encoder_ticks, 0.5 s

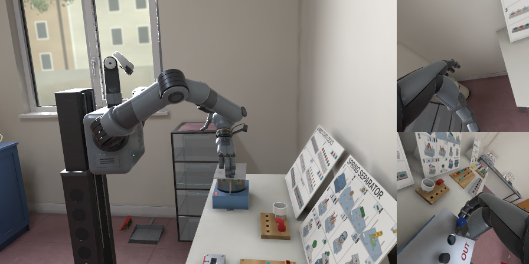R joints 120 41 -118 89 -74 94 -35, 513 -117 149, -1 -2 -100, 1 -100 2, 22, tips 16 26 124, 25 65 125, 6 65 125, -13 40 67. L joints 121 124 -114 123 -104 68 -132, 461 386 213, 1 0 -100, -91 -40 -1, 96, tips 17 32 109, 31 -126 110, 6 -127 111, -20 -126 107. Torso joints 580. Base. Camera 479 -1294 573, -7 97 -22, 100 6 -5
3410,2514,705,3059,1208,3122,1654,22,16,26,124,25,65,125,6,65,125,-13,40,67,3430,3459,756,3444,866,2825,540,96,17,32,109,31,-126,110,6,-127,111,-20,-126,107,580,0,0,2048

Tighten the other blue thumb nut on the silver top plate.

3381,2490,703,2985,1286,3177,1769,3,21,62,109,24,47,118,6,48,117,-13,40,61,3431,3463,758,3447,865,2826,540,96,17,32,110,31,-125,110,6,-127,112,-20,-126,107,580,0,0,2048
